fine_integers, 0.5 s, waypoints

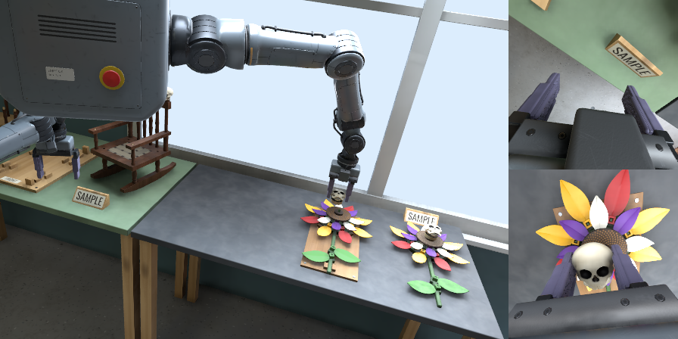R 170 -748 111, 0 0 -100, -42 -91 0, 52. L 249 169 123, 0 0 -100, 0 -100 0, 94. Base. Camera -874 -181 739, 87 -21 -45, -17 -98 13
17009,-74786,11051,-30688,6669,-5,5173,24941,16929,12299,31405,3,-10,9400,0,0,0

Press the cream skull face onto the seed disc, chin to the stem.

14892,-75735,9766,-30637,6942,-12,3983,24990,16954,12312,31416,2,-1,9400,5,-25,0
